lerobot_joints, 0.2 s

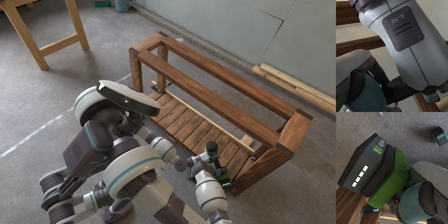R joints 94 65 -87 127 1 -70 -78, 730 -323 371, 96 -25 -8, -5 10 -99, 0, tips 21 68 147, 30 78 154, 6 72 153. L joints 71 13 -77 95 99 61 -78, 728 -228 354, 88 -27 -40, -39 8 -92, 13, tips 22 -32 152, 24 -75 152, 9 -56 79. Torso joints 10. Base. Camera 108 -450 1585, 36 47 -80, 84 -54 6
{"right_j1.pos": 94.2, "right_j2.pos": 65.2, "right_j3.pos": -87.2, "right_j4.pos": 127.1, "right_j5.pos": 0.8, "right_j6.pos": -69.9, "right_j7.pos": -77.8, "right_grip.pos": 0, "right_thumb_x.pos": 21.2, "right_thumb_y.pos": 68.4, "right_thumb_z.pos": 147.1, "right_index_x.pos": 29.8, "right_index_y.pos": 78.5, "right_index_z.pos": 153.7, "right_middle_x.pos": 6.2, "right_middle_y.pos": 71.6, "right_middle_z.pos": 152.9, "left_j1.pos": 70.9, "left_j2.pos": 12.8, "left_j3.pos": -77.0, "left_j4.pos": 94.9, "left_j5.pos": 99.0, "left_j6.pos": 60.7, "left_j7.pos": -78.1, "left_grip.pos": 11, "left_thumb_x.pos": 21.8, "left_thumb_y.pos": -31.6, "left_thumb_z.pos": 151.9, "left_index_x.pos": 24.2, "left_index_y.pos": -74.5, "left_index_z.pos": 152.2, "left_middle_x.pos": 8.7, "left_middle_y.pos": -56.0, "left_middle_z.pos": 78.7, "t1.pos": 10.0, "forward.pos": 0.0, "left.pos": 0.0, "turn_left.pos": 0.0}

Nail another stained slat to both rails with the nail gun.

{"right_j1.pos": 95.0, "right_j2.pos": 65.3, "right_j3.pos": -87.0, "right_j4.pos": 127.4, "right_j5.pos": 3.1, "right_j6.pos": -70.4, "right_j7.pos": -79.3, "right_grip.pos": 0, "right_thumb_x.pos": 24.4, "right_thumb_y.pos": 80.8, "right_thumb_z.pos": 141.1, "right_index_x.pos": 29.1, "right_index_y.pos": 60.7, "right_index_z.pos": 148.2, "right_middle_x.pos": 6.4, "right_middle_y.pos": 67.3, "right_middle_z.pos": 150.7, "left_j1.pos": 71.0, "left_j2.pos": 12.8, "left_j3.pos": -77.0, "left_j4.pos": 94.3, "left_j5.pos": 98.7, "left_j6.pos": 60.5, "left_j7.pos": -77.3, "left_grip.pos": 0, "left_thumb_x.pos": 22.8, "left_thumb_y.pos": -39.6, "left_thumb_z.pos": 150.5, "left_index_x.pos": 25.2, "left_index_y.pos": -68.5, "left_index_z.pos": 150.7, "left_middle_x.pos": 8.7, "left_middle_y.pos": -55.7, "left_middle_z.pos": 79.2, "t1.pos": 10.1, "forward.pos": 0.0, "left.pos": -0.1, "turn_left.pos": 0.0}
